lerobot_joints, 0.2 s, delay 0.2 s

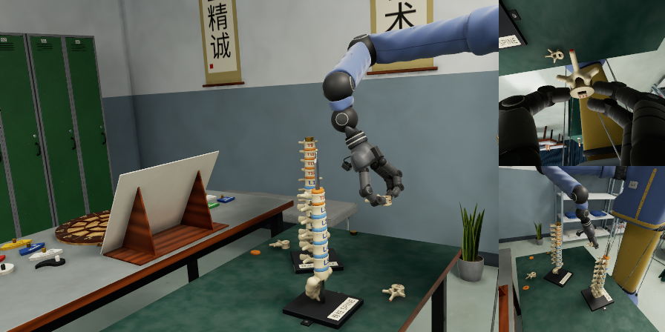R joints 90 32 -108 124 -69 17 -62, 444 -60 241, -47 9 -88, -42 -90 13, 29, tips 0 -28 159, 15 26 160, -15 19 158. Torso joints 792. Base. Camera 304 1236 596, 39 -90 -18, -92 -38 -7
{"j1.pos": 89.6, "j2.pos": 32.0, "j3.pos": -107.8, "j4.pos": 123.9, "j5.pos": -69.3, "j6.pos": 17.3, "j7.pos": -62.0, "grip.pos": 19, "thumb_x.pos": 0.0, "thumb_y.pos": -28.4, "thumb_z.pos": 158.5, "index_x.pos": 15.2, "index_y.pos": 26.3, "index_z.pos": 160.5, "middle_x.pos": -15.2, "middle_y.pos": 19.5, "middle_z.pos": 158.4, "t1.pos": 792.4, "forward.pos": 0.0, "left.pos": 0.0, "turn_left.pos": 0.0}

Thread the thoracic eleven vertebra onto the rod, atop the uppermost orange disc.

{"j1.pos": 94.6, "j2.pos": 28.2, "j3.pos": -102.0, "j4.pos": 121.7, "j5.pos": -71.5, "j6.pos": 25.3, "j7.pos": -57.1, "grip.pos": 9, "thumb_x.pos": 0.0, "thumb_y.pos": -23.9, "thumb_z.pos": 156.1, "index_x.pos": 15.2, "index_y.pos": 20.0, "index_z.pos": 158.1, "middle_x.pos": -15.2, "middle_y.pos": 19.8, "middle_z.pos": 158.4, "t1.pos": 794.2, "forward.pos": 0.0, "left.pos": 0.0, "turn_left.pos": 0.0}
